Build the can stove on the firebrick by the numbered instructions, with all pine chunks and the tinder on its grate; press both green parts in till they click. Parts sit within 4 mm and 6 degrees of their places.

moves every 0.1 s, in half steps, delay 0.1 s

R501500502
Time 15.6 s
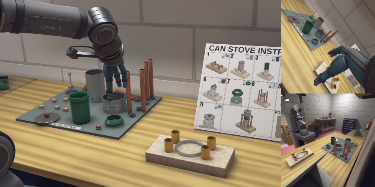C522 R479583468500600500524500597080t513490603i518589604m503590605e410524402

B501504498
B505513492
B510527484
B515540476
B519551470
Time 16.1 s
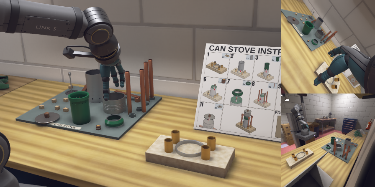C522 R476583470500600500527500596080t513490603i518589604m503590605e406524404

B522558465
B523562462
B523562462
B522559465
B520552469
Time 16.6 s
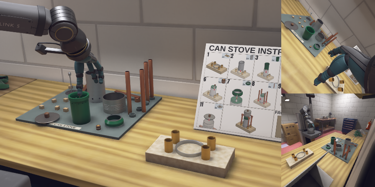C522 R458583480500600500538500592080t513490603i518589604m503590605e383524422

B516542475
B511529482
B505515491
hold
hold
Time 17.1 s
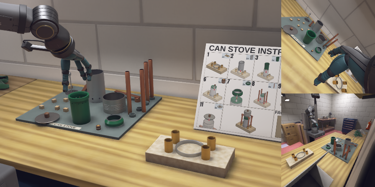C522 R450583487500600500544500590080t513490603i518589604m503590605e369524436

hold
hold
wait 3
Rt500498500i500502499m500501500
Rt500493497i500509496m500505498
Rt500486492i500516490m500513492
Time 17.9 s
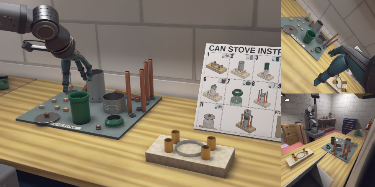C522 R450583487500600500544500590080t512488603i518589604m503590605e369524436

Rt499483488i500517488m500517488
Rt500486489i500514489
Ri500508492m500510492
Rm500505496
hold
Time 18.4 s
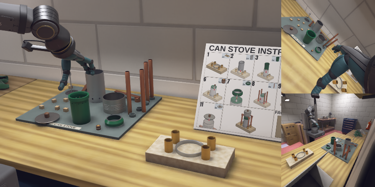C522 R450583487500600500544500590080t512470590i518609591m503609592e369524436

hold
R501496515501502502500
R500492536502504504500t500501501i500498502m500499501
R501492571504508505500t500506505i500492506m500493505
R500494605505512506500t500511508i500487509m500488509
R499502631507516510500t500510508i500487509m500488509
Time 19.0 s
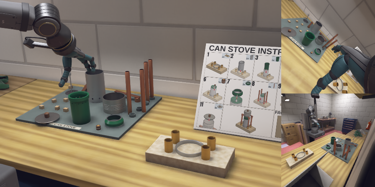C522 R450582493498600501547500589080t513472592i518606594m503607594e370524437

R498508648510518511500t500507505i500489507m500488508
R498514652510518511500t500504503i500495503m500495503
R497518655511518510500t500504502i500496502m500495502
R497522655511518510500t500505502m500498501
R495526656511520510500t500503501i500495502m500496501
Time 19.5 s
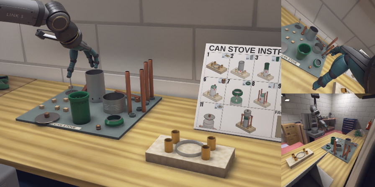C522 R450584520492599507557499582080t513483600i518593602m503594603e379524446

R495528656511520510500t500494496i500501500m500501500
R495528656511520510500t500499500i500501500m500500501
R497526655513518509500t500513504i500495502m500497501
R497524655512518507500t501531506i499482504m500490501
R497524655512518507500t500498499i500501500m500501500
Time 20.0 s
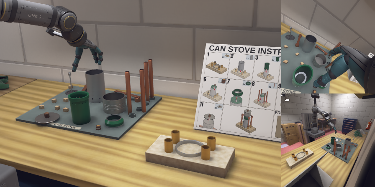C522 R449589550486598515567498575080t513490603i518589604m503591604e390528460

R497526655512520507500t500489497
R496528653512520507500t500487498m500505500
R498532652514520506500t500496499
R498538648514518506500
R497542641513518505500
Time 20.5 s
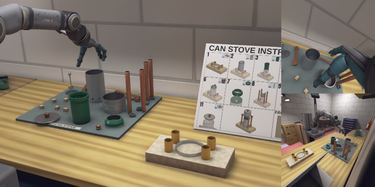C522 R448594580483596524576497565080t513486602i518592603m503592604e397541481

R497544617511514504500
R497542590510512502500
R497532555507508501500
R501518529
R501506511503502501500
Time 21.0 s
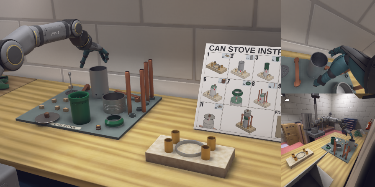C522 R447601600483594531581495558080t513487602i518592603m503592604e400563497

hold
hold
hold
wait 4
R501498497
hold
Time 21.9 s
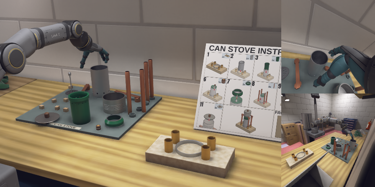C522 R447602601483593532582495558080t513487602i518592603m503592604e400566498

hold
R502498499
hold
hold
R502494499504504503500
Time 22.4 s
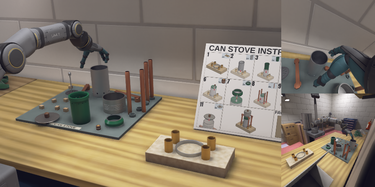C522 R447602601483593532582495558080t513487602i518592603m503592604e400566498

R503490501510508506500i500499500
R504480505517514512500
R505474511523518516500
R508474521529522519500i500501500
R511478528532524520500
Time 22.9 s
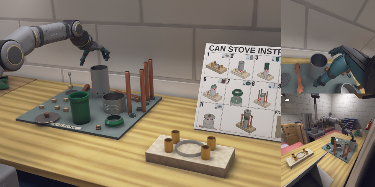C522 R448599602480589541586495551080t513487602i518591603m503592604e400563497

R512488534535526521500
R514502538535526521500
R511516537534526519500
R510524535531524518500
R508528525527518514500
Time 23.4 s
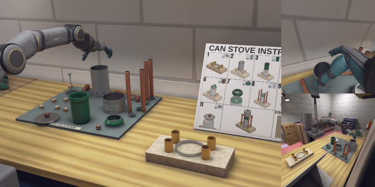C522 R450598609478575563594498535080t513487602i518592603m503592604e400567499

R505524515520514510500
R503516505
hold
R502502499503502501500
hold
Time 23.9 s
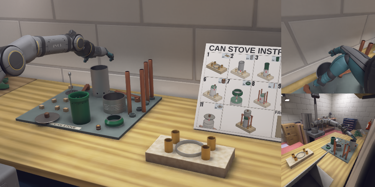C522 R451601612479566572596500528080t513487602i518592603m503592604e399569500

hold
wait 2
R501512497
R499526498
R499542498
R499548498t500503502i500495502m500496501
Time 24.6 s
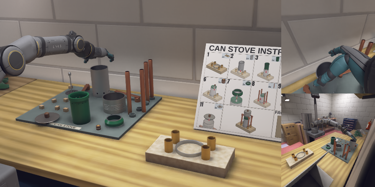C522 R451603612480566573596500527080t513487602i518592603m503592604e399568500

R499548498t500508503i500490502m500490501
R499540498t500512503i500487502m500487501
R500528500t500510501i500490500m500488500
Rt500506500i500496500m500495500
Rt499500500i501500500m500501500
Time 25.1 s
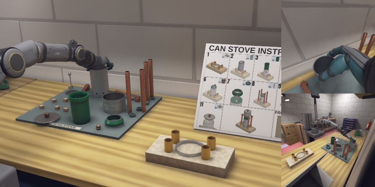C522 R450611612479565573596500527070t513496605i518579605m503580605e399570500

Rt500506502i500497501m500499500
Rt500512502i500493501m500497500
Rt500516502i499490501m500495500
Rt500514501
Rm500494500
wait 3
R501498497
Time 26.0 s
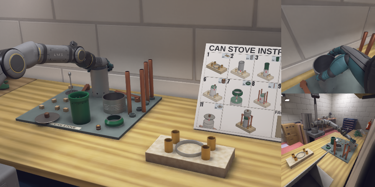C522 R451612612480566573596500527068t513499605i518579606m503579605e399571501

R501488497
R502474499
R502454499
R502442499
R501442497
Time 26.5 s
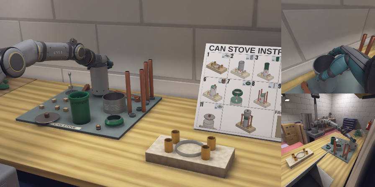C522 R451608612479566573596500527068t513499605i518579606m503579605e399570500

R499452498
R500470500
R500484500
hold
hold
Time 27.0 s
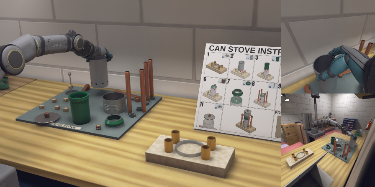C522 R450601612479566573596500527068t513499605i518579606m503579605e399568500

hold
R505486482
R511472463499500503500
R519454429497502504500
R523444400495502504500
R529438377495504504500
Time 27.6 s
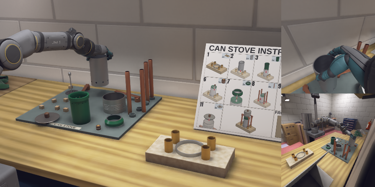C522 R452598608479566572596501527068t513499605i518579606m503579605e399561497

R530438364495502503500
R533444357495502503500
R536448354493502503500
R540456354494504505500
R544462352
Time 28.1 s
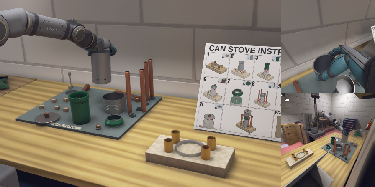C522 R458587583479567571597503525068t513499605i518579606m503579606e399540478

R548470352495504504500
R553478352496504502500
R559486356496504502500
R564494358498504501500
R573500361498506501500
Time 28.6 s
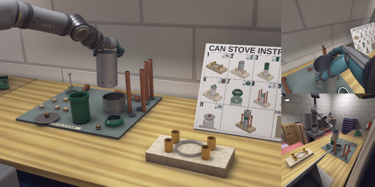C522 R467581554480569570597506522068t513499605i518579606m503579606e398530459

R578506362500506500500
R584508366500506500500
R590510370500506500500
R595512374502506499500
R599514379501508497500
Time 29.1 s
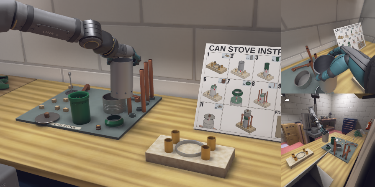C522 R482582528482569571598506518068t513499605i518579606m503579606e400529450

R603518381503508496500
R604518383503510496500
R606520384503510496500
R607522386505510496500
R608524388504508494500
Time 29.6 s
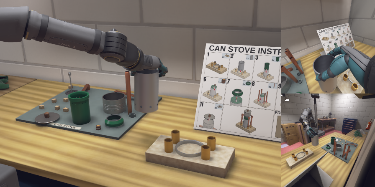C522 R502585505487568573599504513068t513499605i518579606m503579606e409534444

R606526389504508494500
R603530392504510494500
R596532400504510494500
R576536423505508496500
R554534447
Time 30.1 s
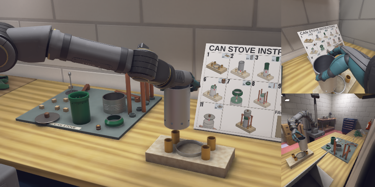C522 R522590484494566575600501507068t513499605i518579606m503579606e423545438

R529526473
R514514487
R505506496499502498500
hold
hold
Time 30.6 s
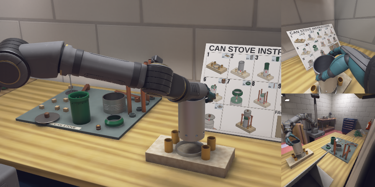C522 R529595477496565576600499505068t513499605i518579606m503579606e428552435

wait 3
R499498503
R497498504
hold
hold
R499500503
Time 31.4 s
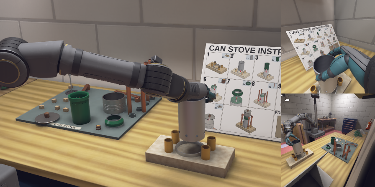C522 R529595477497565576600499505068t513499605i518579606m503579606e428551436

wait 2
R497516504
R495530504
R494542505503500501500t501512501
R494542505
R495536503
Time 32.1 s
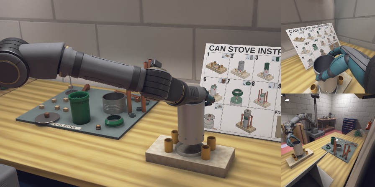C522 R529598478497565576600499505068t513498605i518579606m503579606e428552435

R498526501
R498520501
R499518503
R499520503
R500520500t501509501i499493500m500496500
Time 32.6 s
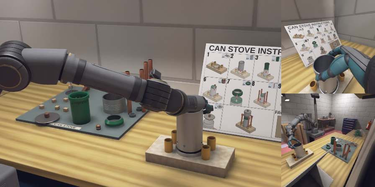C522 R528604478497564577600499505068t513498605i518579606m503579606e429553434

R500516500t500503500i500498500m500499500
Rt500499500i500501500m500501500
Rt500499500i500501500m500502500
Rt500499500i500502500m500502500
Rt500498500i500502500m500503500
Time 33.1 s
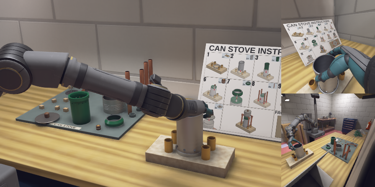C522 R528607478497564576600499505072t513496605i517581605m503581606e429554433

Rt500495499i500506500m500507500
Rt500495499i500506499m500507500
hold
Ri500501500
Ri500503499
hold
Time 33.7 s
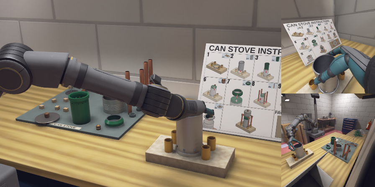C522 R528607478497564576600499505080t513490604i517585605m503588606e429554433

hold
hold
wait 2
R501480502
R495460504497498499500
R472444525493494499500
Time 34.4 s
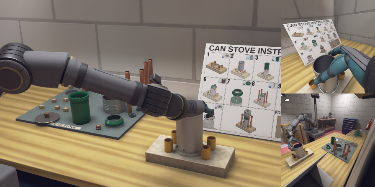C522 R528606478497564576600499505080t513490603i518589604m503589606e429554434

R445442547486488498500t500499500i500501500m500502500
R417450571479482497500t500497499i500503499m500503499
R399460585475480494500
R390472593473478495500
R384482596472478493500
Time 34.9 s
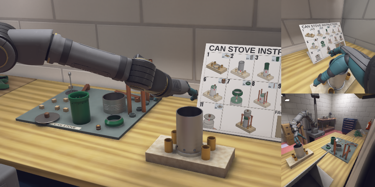C522 R516596488492572569599498514080t513488603i518591603m503591605e421543438

R384492596472476493500
R384498596472476493500
R383504594474476493500
R382506595474476493500
R382506595475478490500
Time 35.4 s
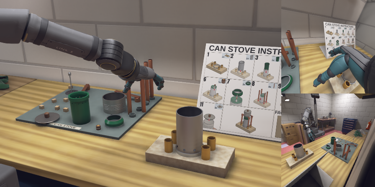C522 R493595506487584553596497529080t513487603i518591603m503592605e407532445

R382504597475478490500
R382504597474478488500
R384502596474478488500
R384504596476476487500
R384508596478478486500
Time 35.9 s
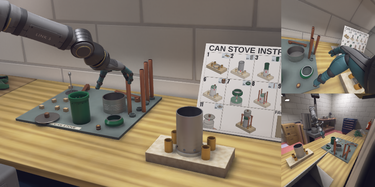C522 R470597524487593535590496543080t513487603i518591603m503592605e395528451

R384516596478478486500
R383520594477478484500
R388528590479478484500
R396532584481480485500
R417534567485484487500
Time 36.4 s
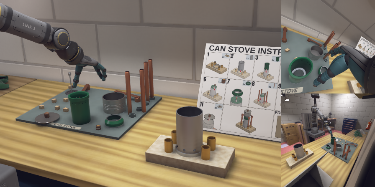C522 R448600541492598519582495557080t513487603i518591603m503592605e388527456

R439530549489488490500
R466520530492492493500
R483512515
hold
hold
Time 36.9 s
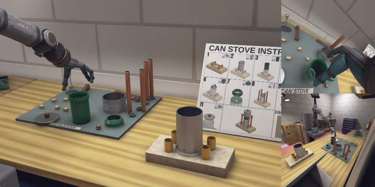C522 R439605549497599512578494563080t513487603i518591603m503592605e387528462

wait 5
R502500499
R504500498
hold
hold
hold
hold
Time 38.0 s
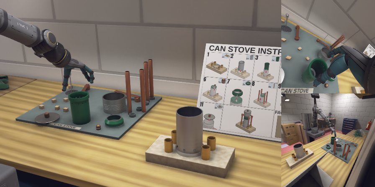C522 R439605549497599512578494563080t513487603i518591603m503592605e387528462

R500512500501500502500
R500526500
R500540500
R502548499t500504502i500495502m500496501
R502546499t500510502i500490502m500491501
R502540499t500513502i500487502m500488501
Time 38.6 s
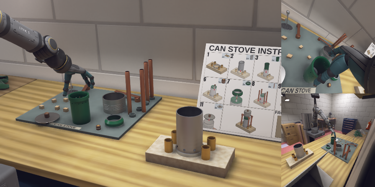C522 R439611549496599513578495563080t513489603i518589604m503589605e387529464

R500528500t499508501i500489500m500488500
Rt499505500i500497500m500496500
Rt500501500i500501500m500501500
Rt501510501i500496501m501500500
Rt501516501i500489501m500496500
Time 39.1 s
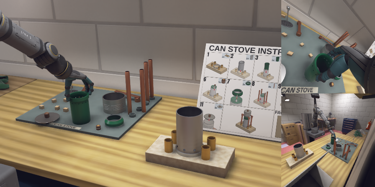C522 R439615548496599513578495563070t513497604i518581605m503580606e388530466

Rt501521501i500486501m500493500
Ri499486501
Rt500520500i499485500m500493499
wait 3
R502498499
R502488499
R502476499
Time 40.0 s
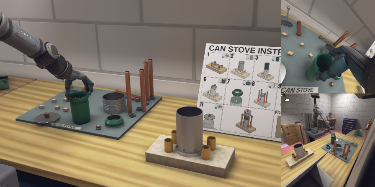C522 R439615548496599513578495563066t513499605i518578605m503578605e388530466

R501456502
R501444502
R500444500
R500454500
R502468499
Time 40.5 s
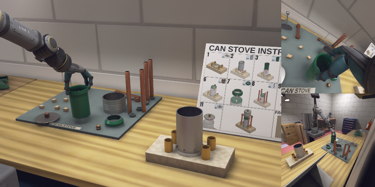C522 R439608549496599513578495563066t513499605i518578605m503578605e387528463

hold
hold
hold
hold
R512486492501504502500t502520500i499487501m501494500
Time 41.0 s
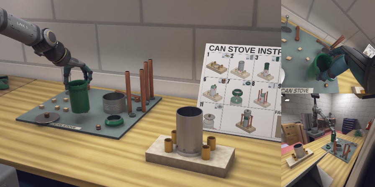C522 R439604548496599513578495563066t513499605i518578605m503578605e387528462

R526472481501508502500
R551454462500516500500
R571444445500520500500
R589438431500526500500
R599438421500528500500
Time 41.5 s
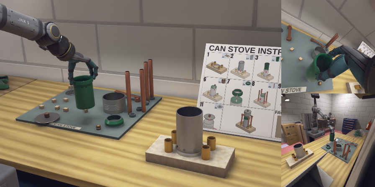C522 R446598543497599513582495556066t514500605i517579606m503579605e386527459

R606442416500528500500
R609448414500528500500
R611454413500528500500
R613458412500528500500
R612462410500528500500
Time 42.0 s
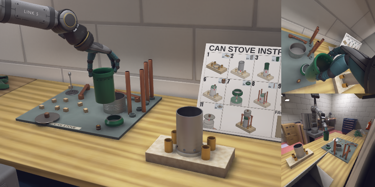C522 R466587527499599514591495540066t514500605i517579606m503579605e387526455

R614462409500528500500
R612462410500528500500e544512499
R614460409500530500500
R612460410500530500500
R612462410500530500500
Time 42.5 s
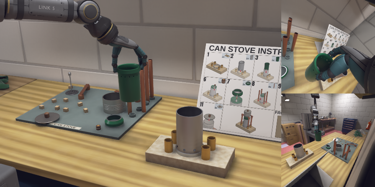C522 R488580509501599514597495522066t514500605i517579606m503579605e394528455

R612466410500528500500
R615470411500528500500
R617478410500528500500
R617486410500528500500
R613496412500528500500
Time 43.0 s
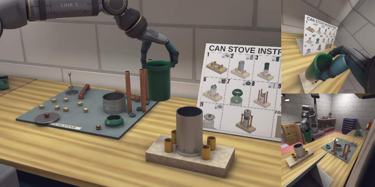C522 R510574492503599514600496503066t514500605i517579606m503579605e407534456

R605506418502526499500
R580516437502520499500
R555524458502514499500t500520500i500486500m500494500
R530520479
hold
